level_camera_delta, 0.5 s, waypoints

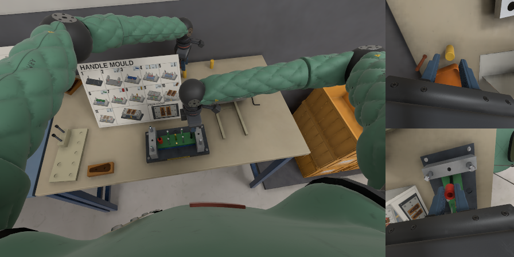R 0 671 392, 0 100 0, 16 0 -99, 19. L -44 718 800, -1 100 0, -24 0 -97, 40. Base. Head -9 60. Camera 1655, 0 87 50, 100 0 0

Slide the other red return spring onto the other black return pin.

R496512497500500500481 L500501499501500500500 B500500500 E500500
